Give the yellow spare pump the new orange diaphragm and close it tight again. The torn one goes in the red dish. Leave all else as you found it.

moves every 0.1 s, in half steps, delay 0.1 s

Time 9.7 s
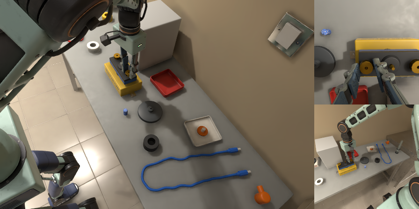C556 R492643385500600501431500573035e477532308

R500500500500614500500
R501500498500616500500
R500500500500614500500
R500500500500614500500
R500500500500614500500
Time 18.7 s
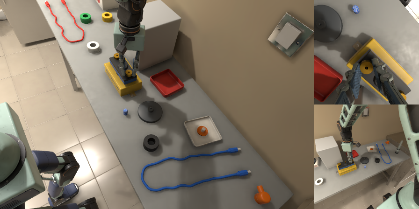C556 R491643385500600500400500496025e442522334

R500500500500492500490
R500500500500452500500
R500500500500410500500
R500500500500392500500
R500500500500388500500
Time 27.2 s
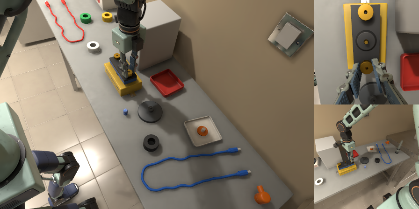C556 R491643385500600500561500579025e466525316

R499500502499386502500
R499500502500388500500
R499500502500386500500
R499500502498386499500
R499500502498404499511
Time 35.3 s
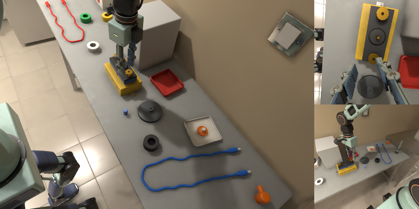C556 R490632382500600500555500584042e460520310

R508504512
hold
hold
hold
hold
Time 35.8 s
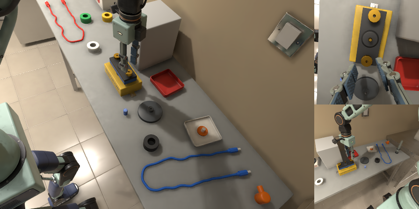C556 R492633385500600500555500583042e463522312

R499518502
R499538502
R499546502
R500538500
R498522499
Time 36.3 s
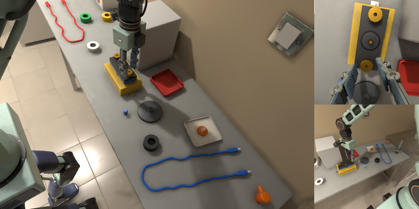C556 R491641385500600500555500583042e466524314

hold
R500500500
R502498501500500500474
hold
R500500500
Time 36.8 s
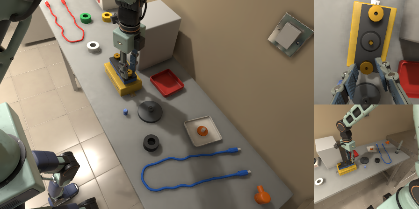C556 R491642385500600500555500583035e467525315

hold
hold
hold
hold
hold
R500500500500450500500
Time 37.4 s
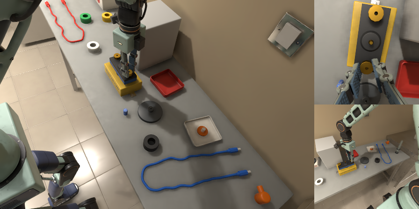C556 R491642385500600500555500583025e467525315

R500498500500410500500
R500492500500432500500
R500486500500474500500
hold
hold
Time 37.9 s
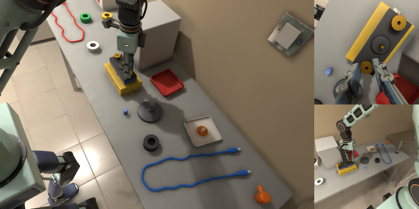C556 R491642385500600499515501599027e469527313

R500496500
R500512500
R500512500
hold
hold
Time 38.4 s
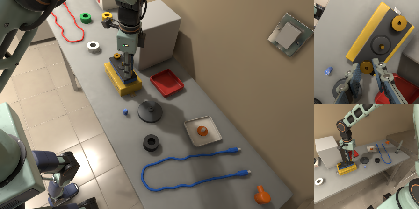C556 R491642385500600500514500599027e470527313

R500500500500550500500
R500500500501600498500
R500500500501618498500
R500500500501618498500
R500500500503618499500
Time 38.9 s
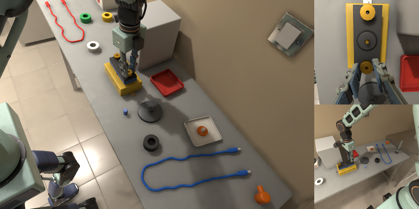C556 R491642385500600499582500558027e463524317

R500498500503618499500
R500498500501618498500
R500498500501618498500
R498498499501616498500
R498498499501618498500
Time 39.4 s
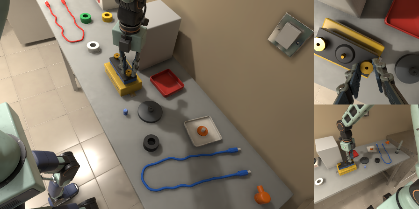C556 R492642385500600500592500462027e457522321

R498498499501618498500
R498498499500616500500e484498515
R498498499500616500500
R498498499500620500500
R498498499500616500500
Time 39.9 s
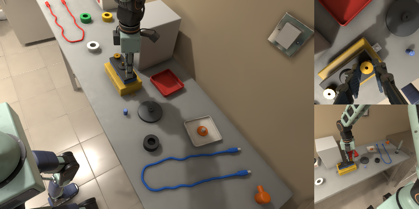C556 R492642385500600500506500400027e451521326

R498498499500610500500
R498498499500568500500
R498498499500522500500
hold
R500498500500500500500
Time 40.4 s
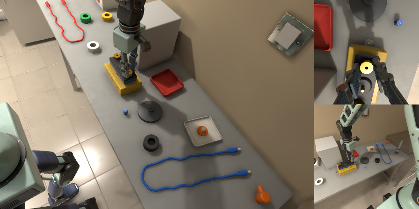C556 R492642385500600500445500416027e447521329

R500498500500492500500
R498498499500450500500
R498498499500406500500
R498498499500384500500
R498498499500380500500
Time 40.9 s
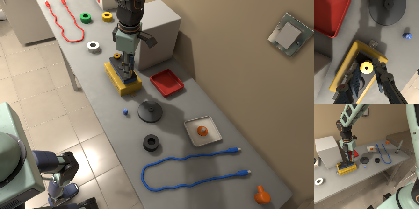C556 R492642385501600500489500401027e449521328

R498498499497382501500
R498498499497382501500
R498498499497380501500
R498498499497382501500
R498498499498380499500
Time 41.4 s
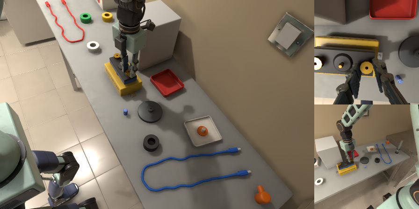C556 R492642385500600500585500448027e455521323

R498498499498384499500e529508479
R500498500498382499500
R500498500498382499500
R500498500498382499500
R500498500500384500500
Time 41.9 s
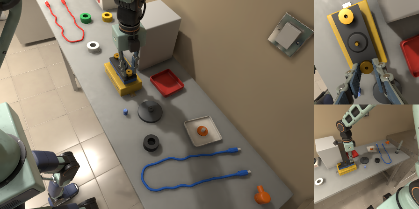C556 R491642385501600500584500554027e463524317

R500498500499384502500
R500498500499382502500
R499498502500382500500
R499496502498390499500
R500492500498432499500
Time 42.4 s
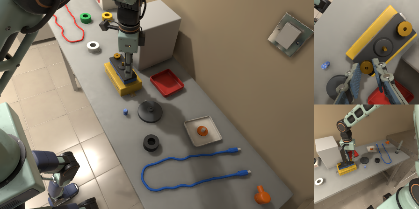C556 R491642385501600500479500598027e472528311

R500488500
hold
R500498500499500502500
hold
hold
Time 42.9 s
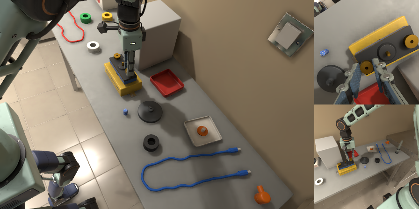C556 R492640385500600500469500595027e472528310

R498488499500504500500
R498476499500512500500
R498468495500530500500
R494466487500550500500
R481474467500570500500
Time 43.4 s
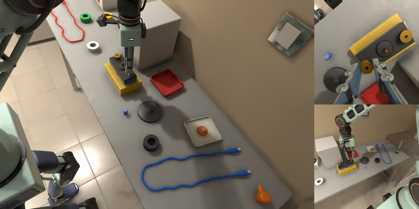C556 R491635384500600500486500599027e470526309

R463486445500588500500
R454494429500600500500
R452500424500604500500
R459514433499606502500
R466530448499604502500
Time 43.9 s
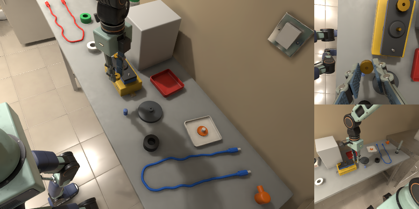C556 R480633366500600501575499567027e447512302

R479550466499604502500
R488566480500604500500
R495580492500602500500
R498580499500594500500
R498570499500580500500
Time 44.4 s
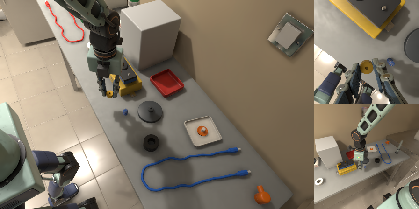C556 R476650361500600500599500485027e449514307

R500550500501558498500
R500538500501536498500
R500532500500518500500
R498528499
R500522500
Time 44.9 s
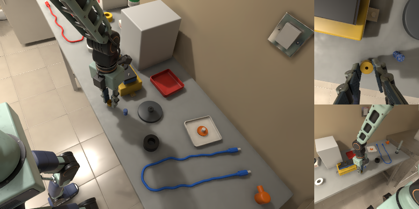C556 R476663361500600500585500448027e455520318

R498512499
R500504500
hold
hold
R500504500500500500515
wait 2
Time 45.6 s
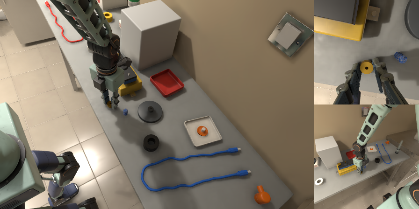C556 R476664361500600500586500448027e456520319

hold
hold
hold
R500492500
R500478500
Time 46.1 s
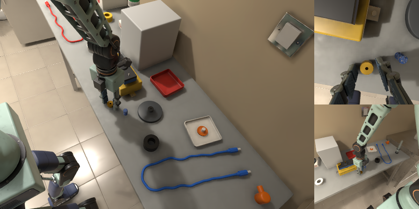C556 R476664361500600500586500448042e456520319

R500466500500510500500
R500460500500524500500e478482474
R500448500500544500500e468478473
R503428499500564500500
R500414504500580500500
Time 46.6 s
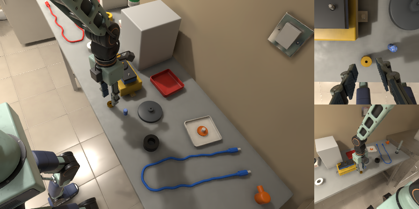C556 R476653361500600500570500429042e450516313

R501406515500596500500
R501420537500604500500
R504446563500606500500
R504470589500610500500
R503488608500608500500
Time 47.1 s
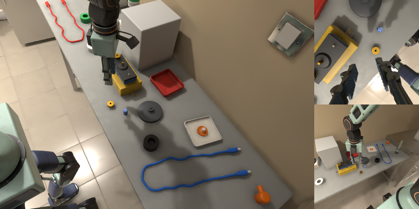C556 R477633371500600500483500401042e438511310

R502498617500606500500
R505502615501604498500
R503504604503594499500
R501504586503580499500
R503508559503562499500
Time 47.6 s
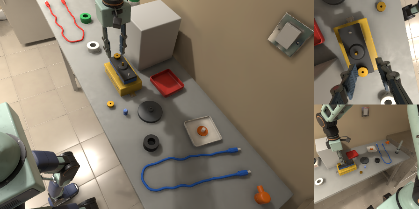C556 R477632401499600499410499456042e443520331

R502516533503544499500
R502516511503526499500
R499508502
hold
R500500500
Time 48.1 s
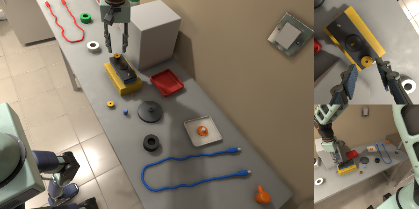C556 R478635407500600500401500483042e442525338

hold
R501510498
R499526497500502500500e509506504
R499538497
R501538498
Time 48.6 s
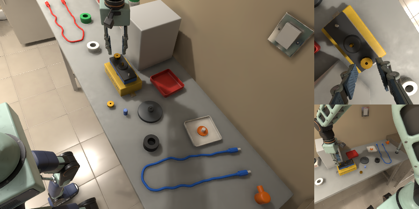C556 R477639407500600500401500484042e443525338

R500528500
R500512500
R500502500
hold
R500500500501500498460
R500500500500500500460
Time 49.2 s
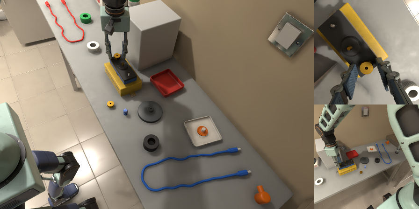C556 R477643407500600500401500484042e445527340

R500500500500500500460
hold
hold
hold
hold
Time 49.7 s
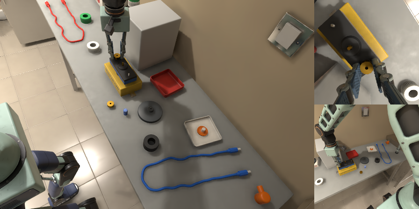C556 R478643407500600500401500484025e444527340

hold
R500500500500452500500
R500500500498404499500
R500500500498388499500
R500500500499388502500
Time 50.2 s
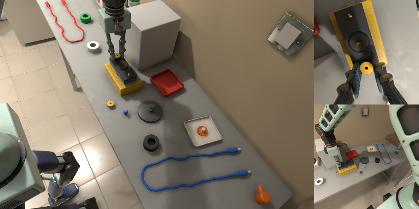C556 R478643407500600500419500442025e447527339

R500500500499388502500
R500500500497386501500e534506485
R500500500497388501500
R500500500497386501500
R500500500497388501500
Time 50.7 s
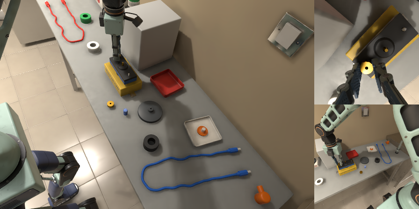C556 R478643407500600500513500401025e454528335

R500500500497388501500
R500500500497386501500
R499500502498388499500e535514488
R497500501498388499500
R499500502498386499500
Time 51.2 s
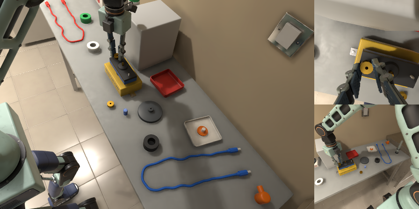C556 R478643407500600500593500464025e463531331

R499500502498388499500
R499500502500388500500
R497500501499384502500
R497500501499386502500e537524486
R497500501500386500500
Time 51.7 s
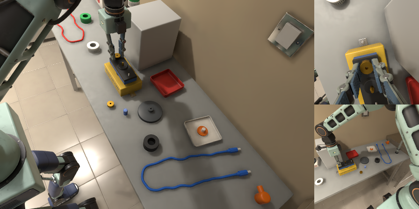C556 R478643407500600500576500565025e471535328

R497500501499386502500
R497500501497386501500
R497500501498386499500e534532489
R497500501499388502500
R497500501499386502500
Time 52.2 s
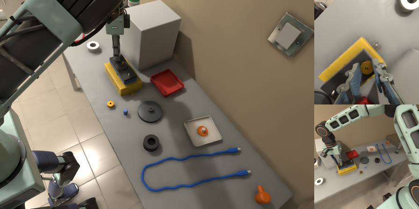C556 R478643407501600500479500598025e480541324

R497500501499386502500
R497500501498400499511
R497500501500480500500
R497502501499568502500e489488506
R500502500499608502500
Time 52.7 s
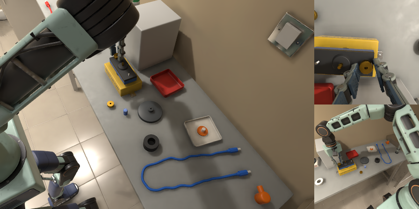C556 R477643407500600500436500577036e484546323

R502500501500614500500
R500500500501614498500
R498500499500614500500
R501500498500612500500e474478507
R500498500502614501500
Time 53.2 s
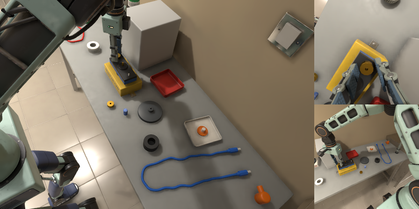C556 R477643407500600500527500596036e477540326

R500500500500614500500
R500500500500614500500
R500500500500616500500
R501498498500614500500
R500498500501612498500e472484511
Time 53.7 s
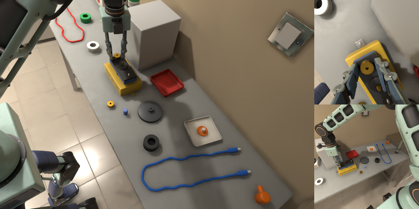C556 R477643407500600500598500521036e469534329

R500500500501612498500
R500502500500614500500
R500500500502614501500
R500500500502614501500
R501498498501614498500
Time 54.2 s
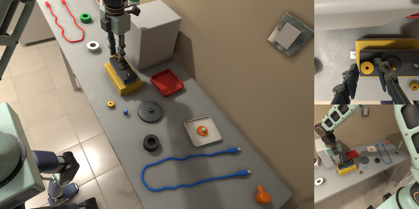C556 R477643407500600500565500424036e460530332

R500500500500612500500
R500500500500612500500
R502500501500612500500e477496510
R500498500501614498500
R501500498501614498500
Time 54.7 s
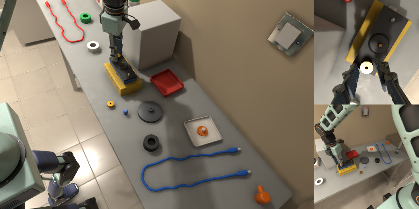C556 R478643407500600500464500407036e452528336

R498500499500612500500
R500500500500614500500
R502500501501606498482
R500500500501566498500
hold
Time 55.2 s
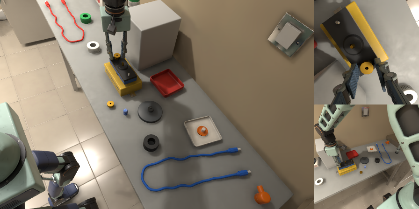C556 R478643407500600500402500480031e445527340

R500500500500502500500
hold
hold
R500500500500492500490
R500500500500452500500e519500490
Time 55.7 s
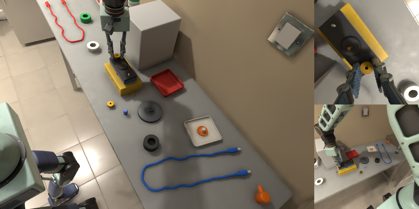C556 R478643407500600500402500482025e444527340

R500500500500410500500
R500500500499390502500
R500500500499386502500
R500500500497386501500
R500500500497386501500
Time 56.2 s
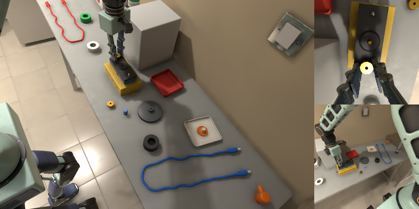C556 R478643407500600500450501413025e450527337

R500500500497386501500
R500500500497386501500
R500500500497384501500e535510486
R498500499497388501500
R498500499497388501500
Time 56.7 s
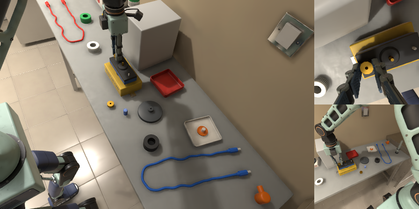C556 R478643407500600500553500415025e457529333

R497500501498386499500
R498500499498388499500
R497500501498384499500e535518486
R497500501498386499500
R499500502498388499500
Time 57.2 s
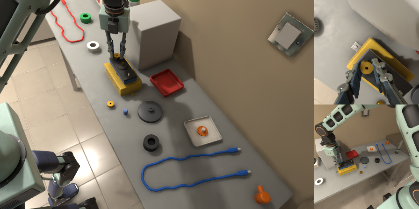C556 R478643407500600500599500517025e468533329

R497500501500386500500
R499500502499386502500
R499500502499388502500
R499500502499386502500e537528486
R497500501499384502500
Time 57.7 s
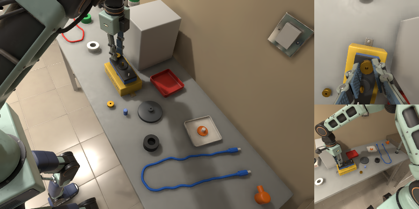C556 R478643407500600500542500591025e474537326

R497500501497386501500
R497500501498386499500
R499500502500386500500e533534491
R499500502499388502500
R499500502497396501500
